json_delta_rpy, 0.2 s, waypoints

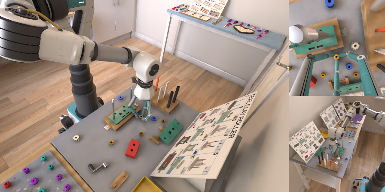R 545 -32 15, 1 0 -100, 70 71 1, 16, tips 0 -15 200, 12 7 200, -13 7 199. Base. Camera 835 -450 637, -41 60 -69, 76 64 10

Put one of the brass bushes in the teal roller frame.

{"arm": {"position": {"x": 0.0, "y": 0.0, "z": -0.1}, "grip": 0.01, "thumb": {"thumb_x": 0.0, "thumb_y": 5.5, "thumb_z": -1.9}, "index": {"index_x": -3.0, "index_y": -2.1, "index_z": -0.9}, "middle": {"middle_x": 5.2, "middle_y": -2.8, "middle_z": -2.0}}, "base": {"forward": 0.1, "left": 0.0, "turn_left": 0.0}}
